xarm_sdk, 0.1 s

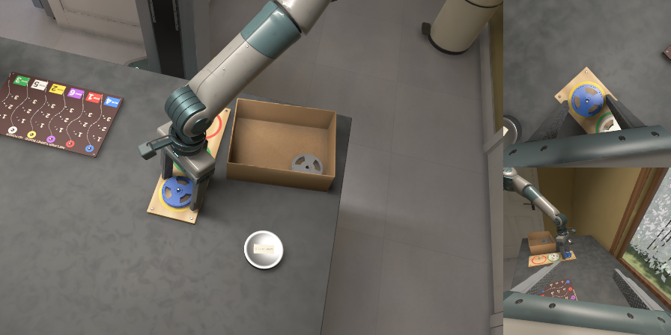R 608 -5 1164, 33 84 -43, 94 -35 3, 128. L 607 421 886, 16 -7 -98, -42 -91 0, 91. Camera 947 667 1758, -46 -12 -88, -38 92 7
right.set_servo_cartesian([608.1, -5.4, 1163.9, 175.4, -64.7, 73.9])
right.set_gripper_position(850)
left.set_servo_cartesian([607.4, 420.9, 886.1, -179.8, -10.1, -25.0])
left.set_gripper_position(602)

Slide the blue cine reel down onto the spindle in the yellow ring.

right.set_servo_cartesian([608.2, -5.3, 1163.7, 175.3, -64.8, 74.0])
left.set_servo_cartesian([606.9, 420.1, 884.5, -179.9, -10.0, -25.0])
left.set_gripper_position(664)
